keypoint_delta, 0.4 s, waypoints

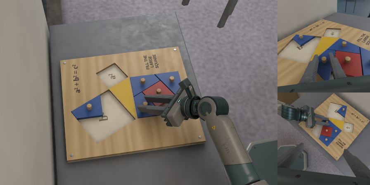R 198 872 939, -29 90 -32, -70 3 71, 128. L 27 1119 777, -72 53 44, 52 0 86, 34. Camera 1955, 0 81 59, 100 0 0

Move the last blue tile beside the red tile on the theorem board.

R500500500500500500500500500 L491475500503501503498500496
